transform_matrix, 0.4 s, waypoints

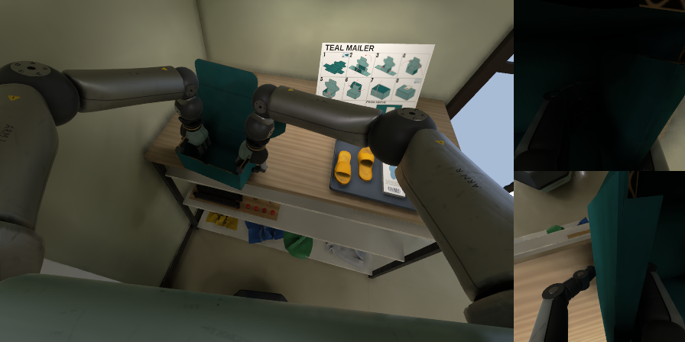R 579 75 858, 12 14 -98, 31 93 17, 6, tips 0 -13 143, 23 12 145, 0 11 145, -23 12 145. L 648 291 857, 14 17 -98, 35 92 20, 4, tips 0 14 144, 23 -9 144, 0 -8 144, -23 -7 143. Base. Head 6 54. Camera 127 6 1482, 58 6 -82, 10 -99 0
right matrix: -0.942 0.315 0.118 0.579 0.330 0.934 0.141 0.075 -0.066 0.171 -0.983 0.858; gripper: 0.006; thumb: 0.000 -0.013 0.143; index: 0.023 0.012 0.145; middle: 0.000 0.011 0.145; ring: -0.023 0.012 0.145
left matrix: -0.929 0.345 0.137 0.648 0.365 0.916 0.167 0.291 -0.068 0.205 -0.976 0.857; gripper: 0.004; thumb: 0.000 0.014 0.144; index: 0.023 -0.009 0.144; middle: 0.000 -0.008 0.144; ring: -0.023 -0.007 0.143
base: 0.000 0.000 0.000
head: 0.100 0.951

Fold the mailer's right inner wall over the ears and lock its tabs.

right matrix: -0.945 0.318 0.076 0.582 0.319 0.948 -0.001 0.081 -0.073 0.024 -0.997 0.857; gripper: 0.000; thumb: 0.000 -0.003 0.139; index: 0.023 0.009 0.144; middle: 0.000 0.007 0.144; ring: -0.023 0.007 0.144
left matrix: -0.928 0.344 0.143 0.647 0.366 0.912 0.184 0.293 -0.067 0.223 -0.973 0.850; gripper: 0.000; thumb: 0.000 -0.004 0.135; index: 0.023 -0.001 0.141; middle: 0.000 0.000 0.141; ring: -0.023 0.000 0.140
head: 0.098 0.950
